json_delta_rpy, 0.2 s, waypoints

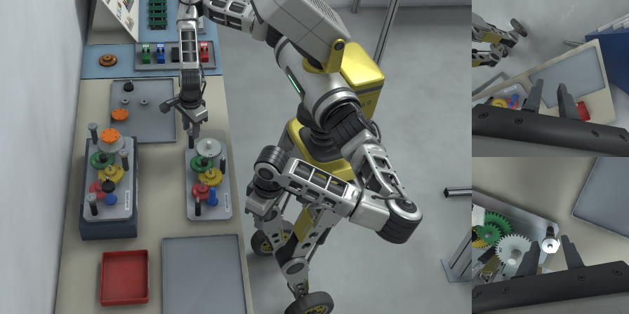R 354 -169 942, 0 0 -100, 32 -95 0, 38. L 333 325 1122, 0 0 -100, 80 59 1, 26. Base. Camera 726 1016 2261, -27 -60 -76, -93 36 5

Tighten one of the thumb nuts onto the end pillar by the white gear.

{"right": {"position": {"x": -0.6, "y": 0.3, "z": 0.6}, "rotation": {"roll": 0.0, "pitch": 0.1, "yaw": 47.5}}, "left": {"position": {"x": 0.2, "y": 0.2, "z": -0.2}, "rotation": {"roll": -0.1, "pitch": -0.1, "yaw": -0.1}}, "base": {"forward": -0.4, "left": 0.0, "turn_left": 0.0}}
